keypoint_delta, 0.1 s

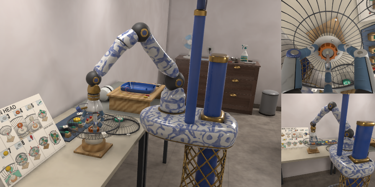R -211 566 1311, 0 100 0, -30 0 95, 62, tips 0 -39 147, 33 19 147, -34 19 146. Base. Camera 682, 1 28 96, 100 -4 0

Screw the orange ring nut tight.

R500500500536501516464501483t500501500i500501500m500500500 B500500500
